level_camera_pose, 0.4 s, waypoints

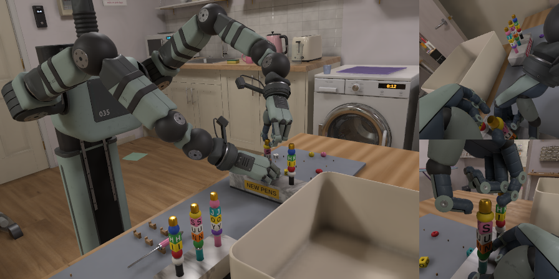R 117 344 724, 46 67 59, 79 -1 -61, 18, tips 13 18 104, 13 61 105, 5 37 62, -8 34 55. L 117 268 719, -26 97 -4, -17 -1 99, 16, tips 14 -19 91, 14 -59 92, 5 -37 62, -8 -34 56. Base. Camera 410, -3 32 95, 100 8 0
R529586431546567559579499439018t500500500i500500500m500500500r500500500 L529567430474597496483499599016t500500500i500500500m500500500r500500500 B500500500

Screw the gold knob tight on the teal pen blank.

L529568430474596506517499598016
